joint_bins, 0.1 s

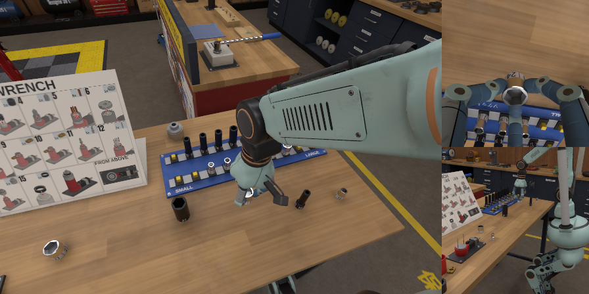R joints -7 -12 132 0 48 -64, 279 41 88, 1 2 -100, 31 95 2, 22, tips 0 -20 145, 17 10 145, -15 9 144. Torso joints 179. Base. Camera 52 185 565, 62 -21 -75, -32 -95 0

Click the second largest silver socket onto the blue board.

143 132 122 132 130 107 12 128 128 128 128 128 128 128 128 128 128 128 128 128
